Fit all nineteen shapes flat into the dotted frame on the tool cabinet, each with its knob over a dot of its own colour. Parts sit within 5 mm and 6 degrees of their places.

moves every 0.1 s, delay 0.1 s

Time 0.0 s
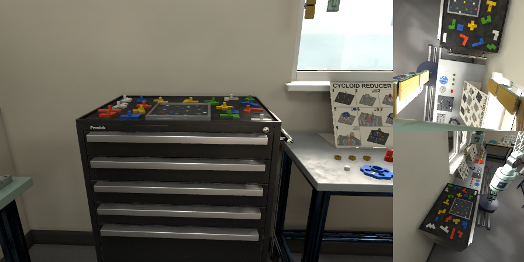C518 R607475483500600500505500600176e654334391

hold
B503500500
B512500500
B524500500
B537500500
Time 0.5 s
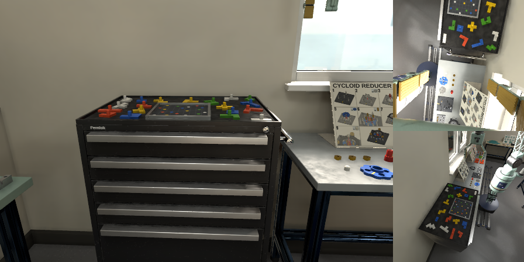C518 R604475483499600500505500600176e652334391

B547500500
B555500500
B560500500
B563500500
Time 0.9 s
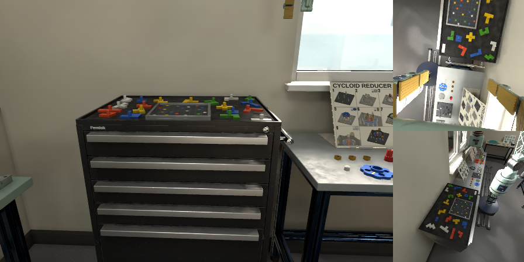C518 R584475484500600500505500600176e635334392

B563500500
B561500499
B555500499
B548500500
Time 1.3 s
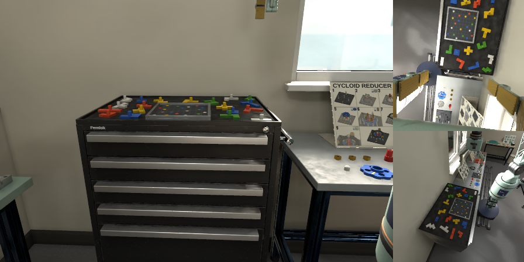C518 R558475486500600500505500600176e608334394

B538500500
B527500500
B515500500
hold
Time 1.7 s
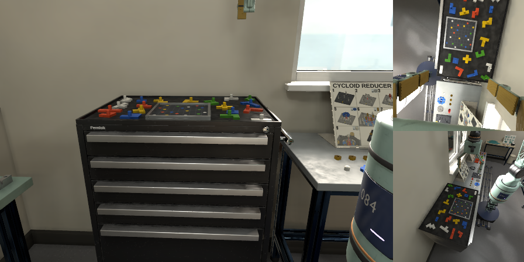C518 R543476486501600500505500600176e591334395

hold
hold
hold
hold
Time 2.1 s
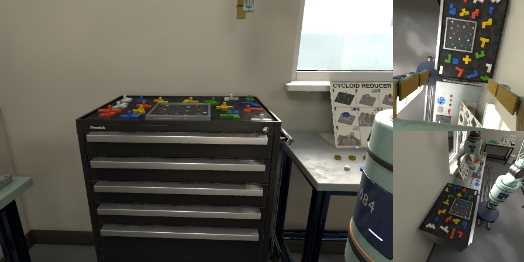C518 R543475486500600500505500600176e590334395

hold
R494505500500502500460
R486511500500504500460
R473520501500508500460
R463527501500511500460
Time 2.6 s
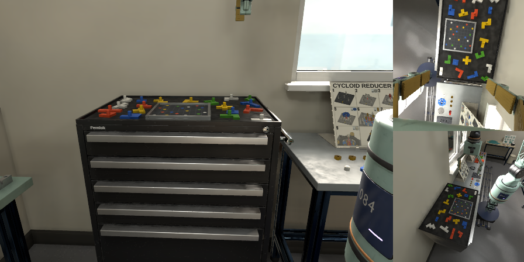C518 R540478486500600500508500600164e589334396

R454534502500514500460
R449537502500515501460
R447538501501515501460
R447538501501516502460
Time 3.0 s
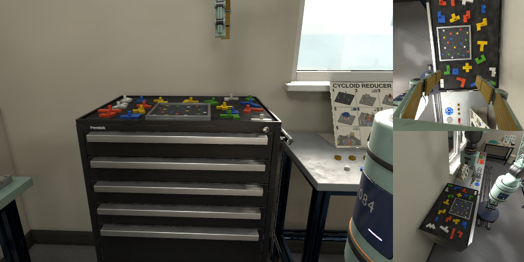C518 R523491487502600499527500596107e576340406

R447539501501516502460
R448539501501516502460
R447539501501515502466
R448538501501515503500
